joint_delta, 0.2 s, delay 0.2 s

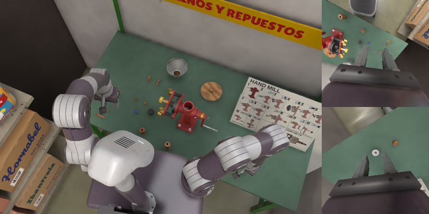R joints 58 39 54 91 -3 -5 -25, 205 -417 60, 1 0 -100, 51 86 0, 40. L joints 6 -5 16 127 0 42 -5, 314 214 383, -1 0 -100, 0 100 0, 42. Torso joints 814. Base. Camera -156 -129 1515, 39 10 -91, 17 -98 -4

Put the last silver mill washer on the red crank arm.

R498582502431507485494500 L501500500500500500499500 B500500500
